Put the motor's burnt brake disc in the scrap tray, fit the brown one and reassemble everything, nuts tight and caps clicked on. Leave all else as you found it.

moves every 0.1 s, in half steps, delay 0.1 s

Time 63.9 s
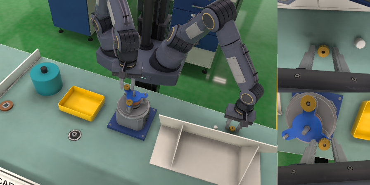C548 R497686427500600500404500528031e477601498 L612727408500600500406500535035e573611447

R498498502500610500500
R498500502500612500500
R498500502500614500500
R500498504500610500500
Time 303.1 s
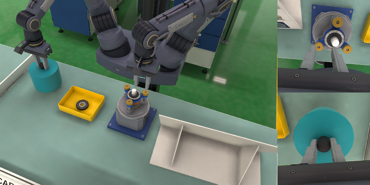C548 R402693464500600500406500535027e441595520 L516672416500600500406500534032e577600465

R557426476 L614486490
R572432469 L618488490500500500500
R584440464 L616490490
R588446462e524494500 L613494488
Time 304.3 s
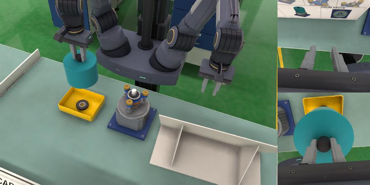C548 R454662440500600500406500535027e456593518 L574671410500600500406500535032e585597486

R596468460
R592470462e555510458
R594472460
R596472460
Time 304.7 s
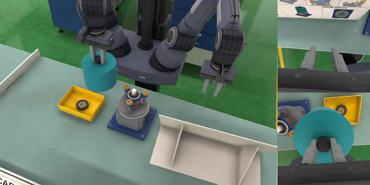C548 R475655431500600500406500535027e467595509 L574671410500600500406500535032e585597486

R596474460
R594476460
R584482464
R578486467
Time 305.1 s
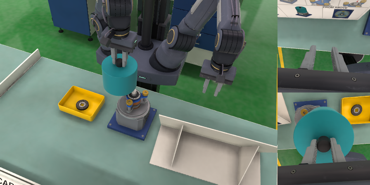C548 R494651422500600500406500534027e478601498 L574671410500600500406500535032e585597486

R560494474 L498498504
R543500483
R520502493
R506498500
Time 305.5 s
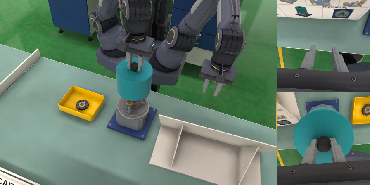C548 R504651418500600500406500534027e483605492 L574671410500600500406500535032e585597487

hold
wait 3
R494498504 L498498502
hold
hold
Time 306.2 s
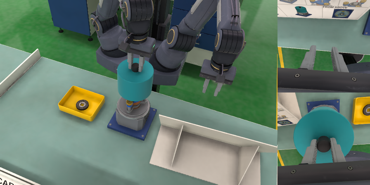C548 R504651418500600500406500534027e483605493 L574671410500600500406500535032e585597486

hold
R498502504 L498498504
R498512504
R498530504
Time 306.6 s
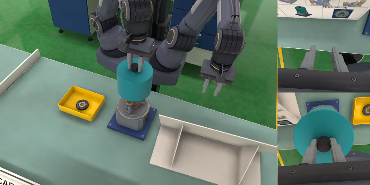C548 R504652418500600500406500535027e483605493 L574671410500600500406500535032e585597487

R500548504
R500568502 L498498502
R498580502
R496570504
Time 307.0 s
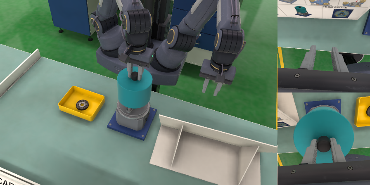C548 R504666418500600500406500534027e483604494 L574671410500600500406500535032e585597487

R498554504e510504499
R500534504
R500526504
R498518502
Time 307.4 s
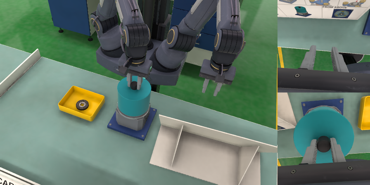C548 R504676418500600500406500535027e485605493 L574671410500600500406500535032e585597487

R498516502
R498522502
R498526502
R498526502
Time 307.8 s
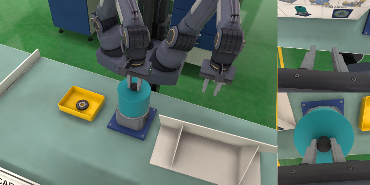C548 R504676418500600499406500535027e485605493 L574671411500600500406500535032e585596486

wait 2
R498508504
R498494504
R498490504
hold
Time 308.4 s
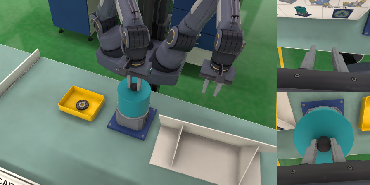C548 R504676418500600500406500535027e485605493 L574672410500600500406500535032e585597486

hold
hold
R498492504500500500519
hold
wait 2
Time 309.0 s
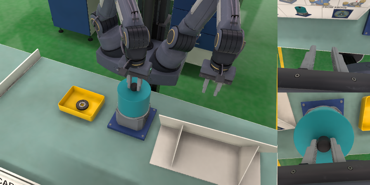C548 R504676418500600500406500535027e485605493 L574671410500600500406500535032e585597487

hold
hold
hold
R500500502
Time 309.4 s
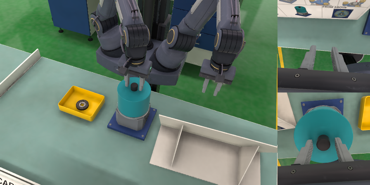C548 R504675418500600500406500535046e484605493 L574671410500600500406500535032e585597487

hold
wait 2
R498488502
R498478502
R498468502
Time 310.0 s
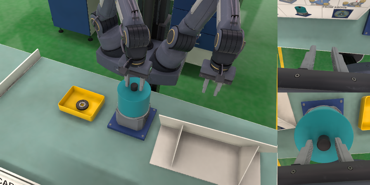C548 R504674418500600500406500534046e484605494 L574671410500600500406500535032e585597487

R497462508
R488454531
R480450557
R469452582
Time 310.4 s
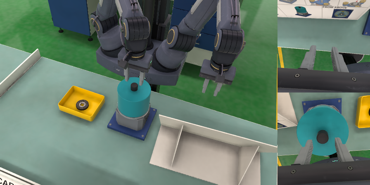C548 R502666422500600500406500535046e481601500 L574671410500600500406500535032e585597487

R464460595
R463468601
R463474601
R466480592
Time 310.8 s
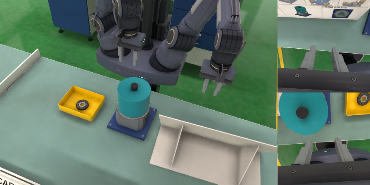C548 R495658441500600500406501534046e470593518 L574671411500600500406500535032e585597486

R469488582
R476500564
R483508545
R492506525
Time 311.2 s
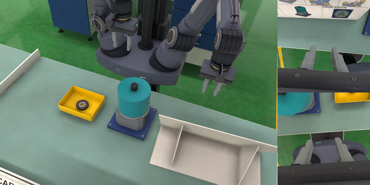C548 R490657456500600500406501534046e460591529 L574671410500600500406500535032e585597486

R497502510
hold
hold
hold
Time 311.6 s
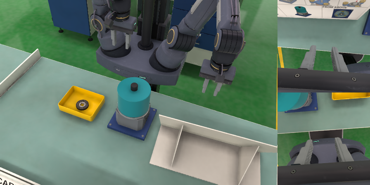C548 R489657458500600500406500534046e459591530 L574671410500600500406500535032e585597486

hold
hold
hold
hold
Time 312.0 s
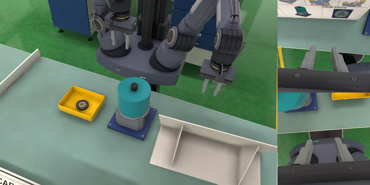C548 R489657458500600500406500535046e459591530 L574671410500600500406500535032e585597486

hold
hold
hold
hold
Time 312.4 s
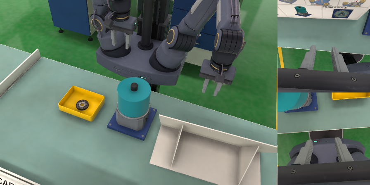C548 R489657458500600500406500535046e459591530 L574671410500600500406500535032e585597486

done
